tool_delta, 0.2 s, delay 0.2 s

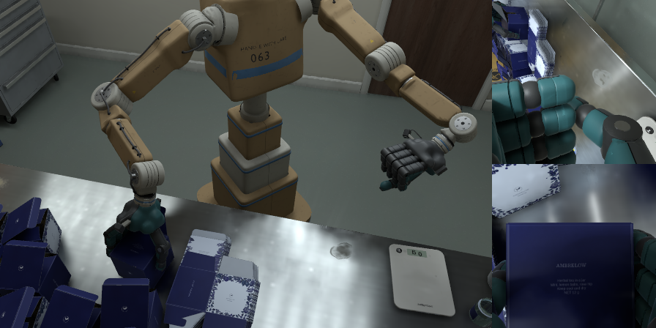R -325 1034 641, -20 92 -35, -90 -3 44, 120, tips 0 -79 180, 43 67 183, 14 67 183, -14 67 183, -43 67 183. L 432 913 804, -75 59 -29, 56 81 18, 0, tips 0 0 181, 43 -9 145, 14 -9 145, -14 -9 145, -43 -9 145. Camera 1125, 0 72 70, 100 0 0

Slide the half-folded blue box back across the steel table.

R499502503500500500485t500503501i500499500m500499500r500499500l500498500 L500500500t500500500i500499500m500500500r500500500l500500500
